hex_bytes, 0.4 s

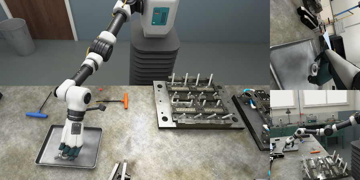R -227 664 258, -45 86 -22, 33 -6 -94, 35, tips 15 12 124, 15 81 126, 7 44 74, -10 40 66, -21 39 59. Camera 686, 3 75 66, 100 -5 0

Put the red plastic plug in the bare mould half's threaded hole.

7E57BF66D800800800A22800800800800800800800800800800800800800800800
